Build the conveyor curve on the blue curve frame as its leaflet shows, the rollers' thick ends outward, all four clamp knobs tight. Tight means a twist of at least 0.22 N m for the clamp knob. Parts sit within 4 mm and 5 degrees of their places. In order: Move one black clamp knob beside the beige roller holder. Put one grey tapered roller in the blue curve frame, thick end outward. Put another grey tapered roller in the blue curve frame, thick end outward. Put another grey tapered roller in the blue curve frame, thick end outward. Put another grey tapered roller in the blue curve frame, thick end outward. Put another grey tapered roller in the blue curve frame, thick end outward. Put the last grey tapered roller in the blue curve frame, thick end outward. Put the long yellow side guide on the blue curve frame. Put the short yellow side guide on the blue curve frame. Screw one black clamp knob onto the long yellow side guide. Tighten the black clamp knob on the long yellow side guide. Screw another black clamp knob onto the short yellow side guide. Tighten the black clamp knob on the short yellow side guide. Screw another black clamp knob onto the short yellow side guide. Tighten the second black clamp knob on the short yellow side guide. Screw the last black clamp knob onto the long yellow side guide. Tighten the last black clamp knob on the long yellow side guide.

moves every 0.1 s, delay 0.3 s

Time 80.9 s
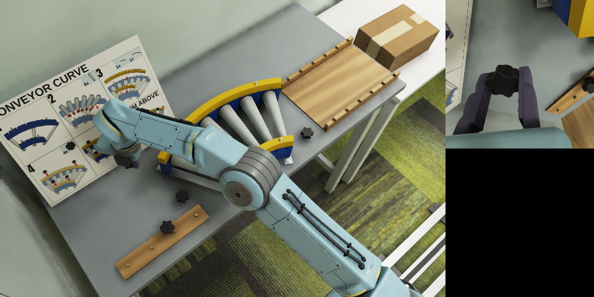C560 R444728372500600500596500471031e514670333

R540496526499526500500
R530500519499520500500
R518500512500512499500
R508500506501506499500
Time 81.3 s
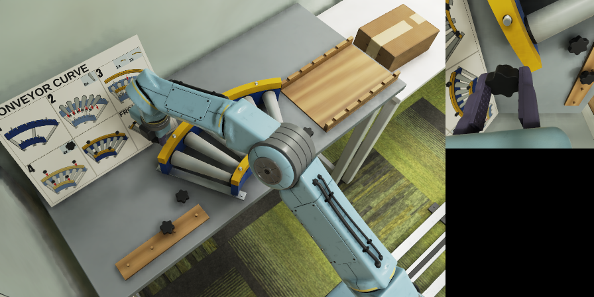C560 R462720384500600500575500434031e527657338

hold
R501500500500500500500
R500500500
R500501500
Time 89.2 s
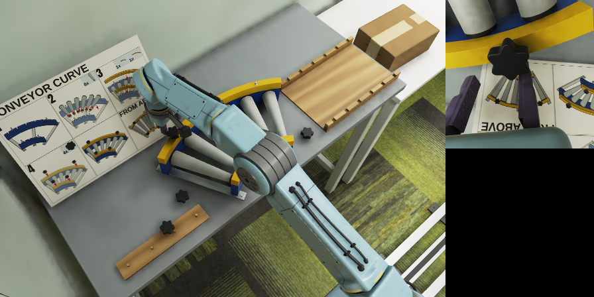C560 R462725396501600499446500416049e521669341

R514499482
R506500477
R494500476
R484500476
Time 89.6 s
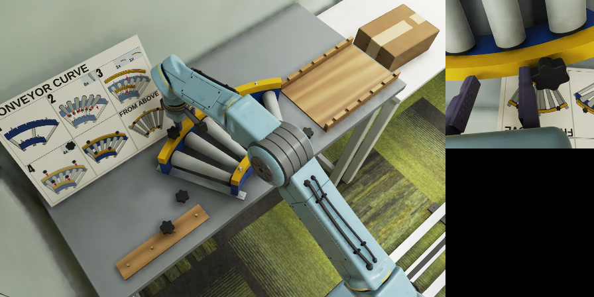C560 R472725398500600499446500416049e528659341

R485500482
R492500490
R491499499
R480500506
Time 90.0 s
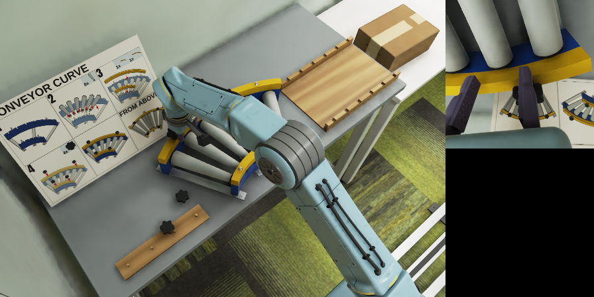C560 R472726388501600500446500416049e529652335

R482502506
R493501502
hold
hold
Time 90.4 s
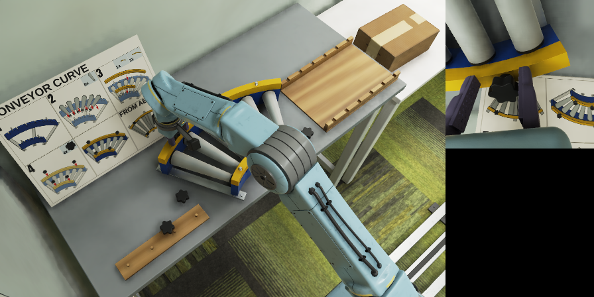C560 R466725387501600499446500416049e525655335

hold
R500499500
R501499500500492500500
R506500500500471500500
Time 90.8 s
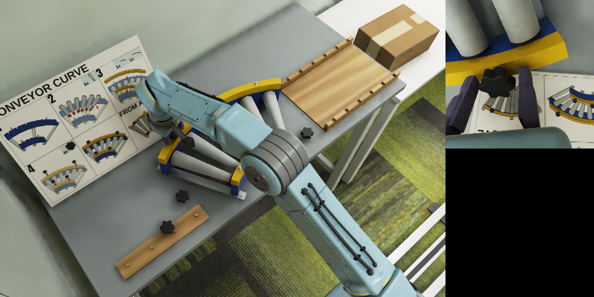C560 R464726387501600499446500416049e524657335

R508500501500462500460
R506500503500477500460
R502500503500493500460
R500500502500499500466
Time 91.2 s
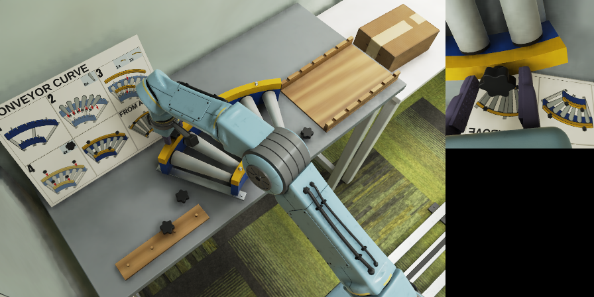C560 R464725387501600499455500411049e526656336

R499500501500507500500
R497500501500522500500
R495500502500533500500
R495500502500537500500
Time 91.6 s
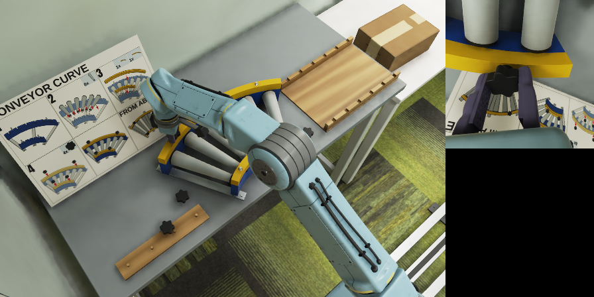C560 R466725388501600500484500401032e527656337

R495500503500538500500
R496500504500538500500
R497500504500533500500
R498500502500519500500
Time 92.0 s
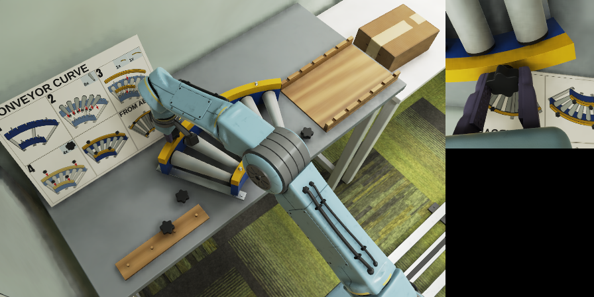C560 R465725389501600499444500417031e524658336

R499500501
hold
hold
R500500501500502500513
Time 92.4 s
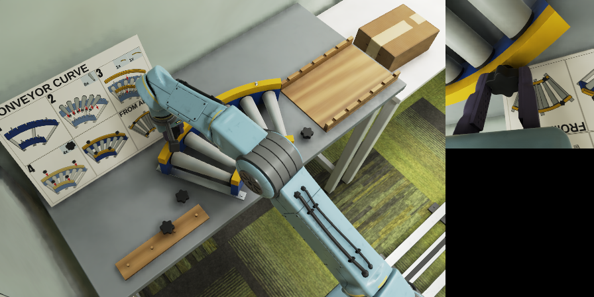C560 R464725390501600499415500447031e522660335

hold
hold
hold
R500497500
